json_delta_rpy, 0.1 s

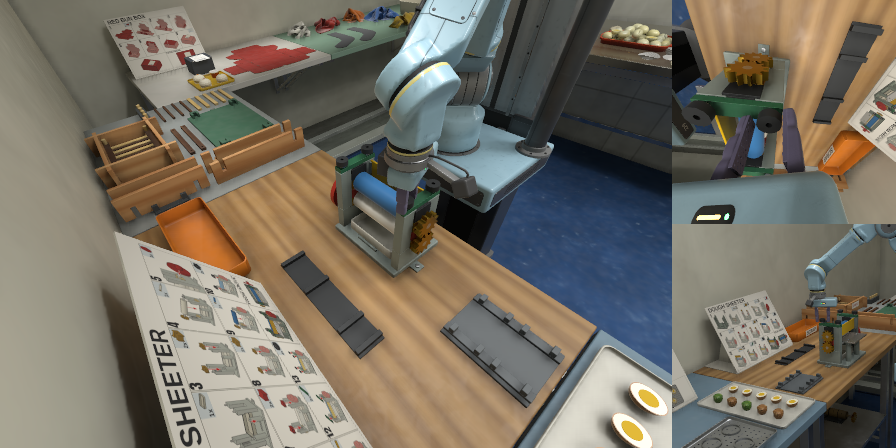R 504 204 197, -2 0 -100, 94 33 -2, 34. Base. Camera 815 449 539, -41 -58 -70, -78 62 -6

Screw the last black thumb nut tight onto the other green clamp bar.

{"arm": {"position": {"x": -2.1, "y": 2.4, "z": -0.1}, "rotation": {"roll": 0.2, "pitch": -0.1, "yaw": 11.8}}}
